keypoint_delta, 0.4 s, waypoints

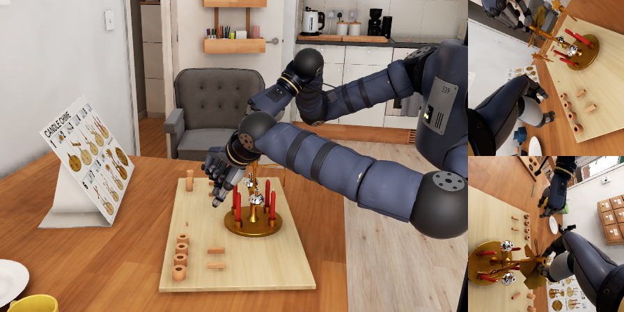R 58 342 1051, -37 90 24, -60 -4 -80, 9, tips 15 29 124, 16 60 125, 7 45 63, -10 43 56, -22 42 51. L -32 407 860, -43 90 3, 7 7 -100, 19, tips 15 -23 125, 15 -70 126, 7 -43 74, -10 -40 66, -21 -39 60. Base. Camera 592, 0 35 94, 100 -1 0

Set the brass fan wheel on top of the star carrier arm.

R498500499499500495509501509t501509498i501491497m500499500r500500500l500499500 L500500500500500504500500495t500500500i500500500m500500500r500500500l500500500 B500500500
